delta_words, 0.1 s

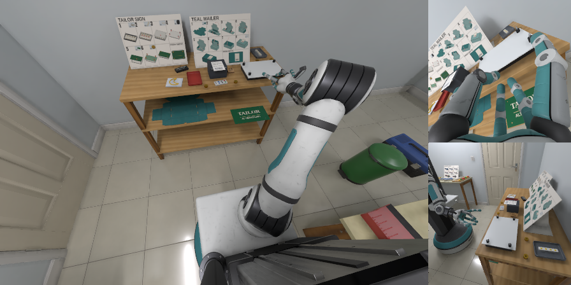R 375 481 806, -17 21 96, 4 98 -21, 26, tips 0 -12 147, 86 -28 146, 14 21 155, -12 22 155, -85 -28 147. Base. Head -11 55. Camera 1364, 0 82 57, 100 0 0

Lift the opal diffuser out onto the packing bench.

R left 6 up 2 away 29 tipnear 1 close 1t500501500i500500500m500500500r500500500l500500499 B500500500
